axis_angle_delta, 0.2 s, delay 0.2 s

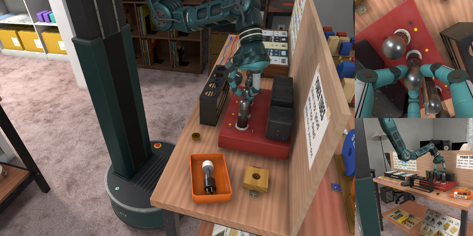R 531 -66 147, 1 1 -100, -67 74 0, 24, tips 0 -20 151, 17 10 151, -18 10 151. Camera 712 -711 558, -45 65 -61, 85 53 -6

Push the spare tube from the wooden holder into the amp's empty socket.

position: 0.0 0.0 -0.5; gripper: 0.9; thumb: 0.0 2.7 -1.6; index: -3.4 -2.0 -2.7; middle: 3.4 -2.0 -2.7
